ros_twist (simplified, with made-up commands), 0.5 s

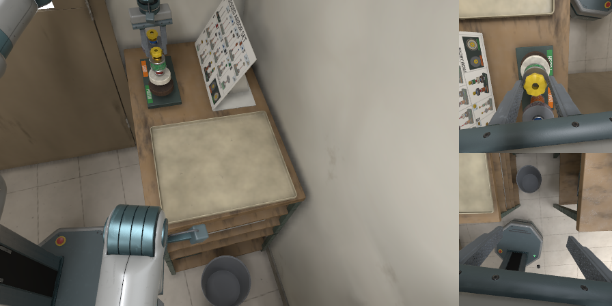R 507 -125 342, 0 0 -100, 0 -100 0, 128. L 451 647 238, 0 0 -100, -96 -27 0, 51. Base. Camera 589 -253 1020, 11 51 -85, 99 -7 8

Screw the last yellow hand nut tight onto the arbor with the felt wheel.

right_twist: {linear: {x: 0.000, y: 0.000, z: 0.000}, angular: {x: 0.00, y: 0.00, z: 0.00}}
right_gripper: {position: 0.128}
left_twist: {linear: {x: 0.001, y: -0.001, z: 0.000}, angular: {x: 0.00, y: -0.01, z: 1.92}}
left_gripper: {position: 0.051}
cmd_vel: {linear: {x: 0.000, y: 0.000}, angular: {z: 0.000}}
